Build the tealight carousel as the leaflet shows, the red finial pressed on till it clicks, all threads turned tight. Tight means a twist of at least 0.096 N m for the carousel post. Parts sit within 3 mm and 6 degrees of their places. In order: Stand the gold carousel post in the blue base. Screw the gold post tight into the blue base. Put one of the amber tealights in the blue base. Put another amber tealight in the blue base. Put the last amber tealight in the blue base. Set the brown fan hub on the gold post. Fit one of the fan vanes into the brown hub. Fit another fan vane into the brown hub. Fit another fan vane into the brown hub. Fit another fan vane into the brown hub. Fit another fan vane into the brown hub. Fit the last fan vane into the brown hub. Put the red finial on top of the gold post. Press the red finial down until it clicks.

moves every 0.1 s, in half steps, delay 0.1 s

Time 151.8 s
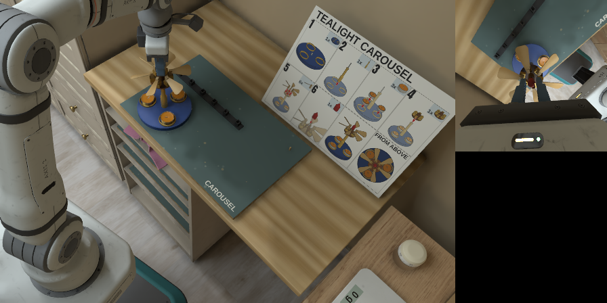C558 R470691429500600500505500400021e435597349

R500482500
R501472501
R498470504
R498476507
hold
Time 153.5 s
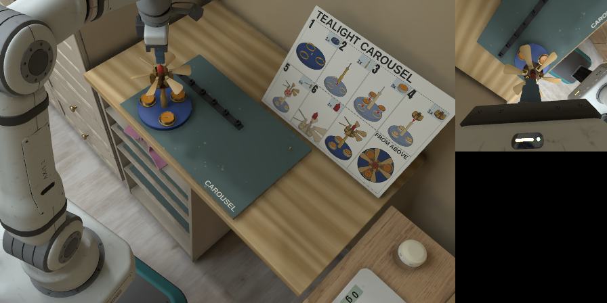C558 R470685430500600500505500400000e435597348

R500516500
R500516500
R500522500
R500524500
hold
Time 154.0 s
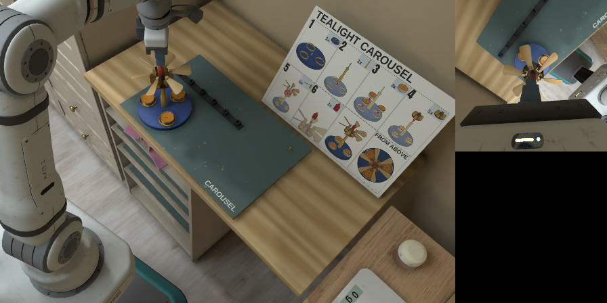C558 R470686430500600501505501400000e435597349

hold
R500508500
R504492499
R524466499
R548442499
R564440498
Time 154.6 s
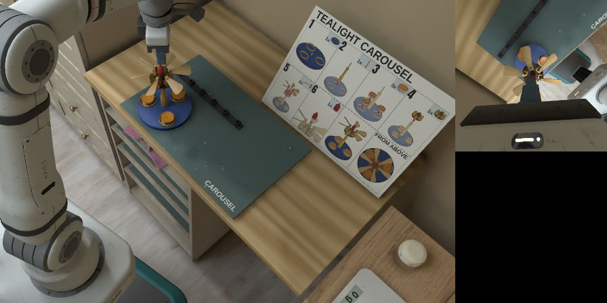C558 R471684430500600500505500400000e435597348

R564454498
R547468497
R530480497
R513490499
R506496500
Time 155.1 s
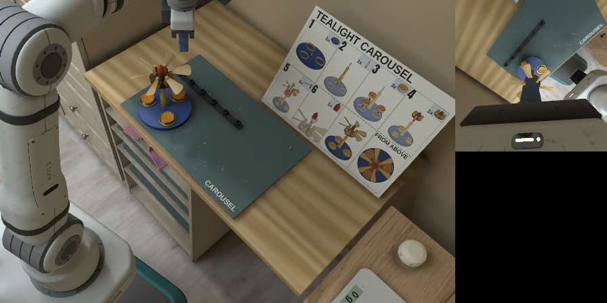C558 R485672429500600500505500400000e439598349

hold
hold
R500500500500498500540
R500500500500498500540
R500500500500500500540
R499500499500500500540
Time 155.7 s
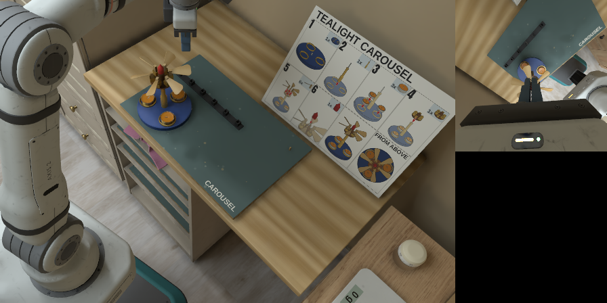C558 R485672429500600500506500400006e439598349

R499500499500500500540
R500500500500500500540
R500500500500500500537
hold
hold
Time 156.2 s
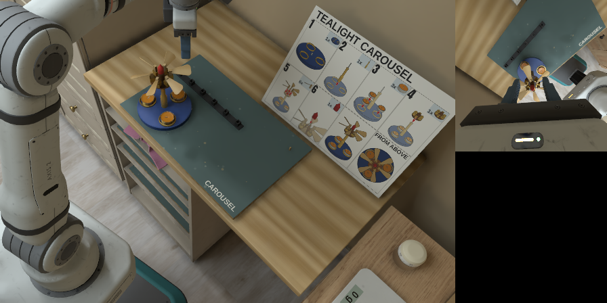C558 R485672429500600500506500400051e439598349

R500500500
hold
hold
hold
hold
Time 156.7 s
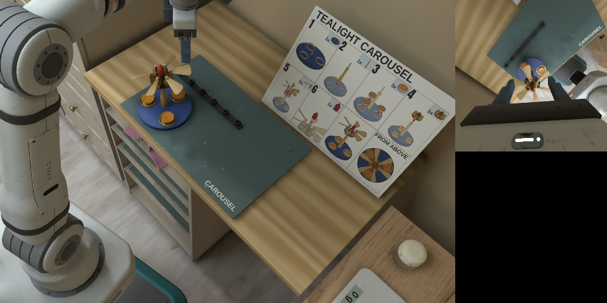C558 R485672429500600500506500400070e439598349

hold
hold
hold
hold
hold
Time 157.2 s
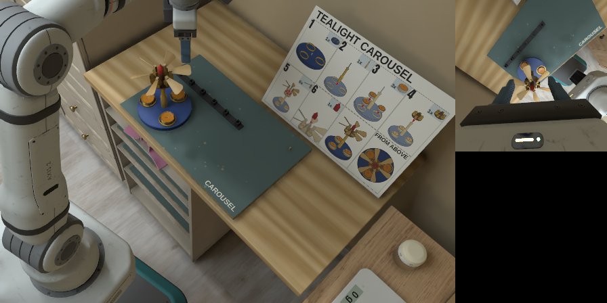C558 R485672429500600500506500400070e439598349

done
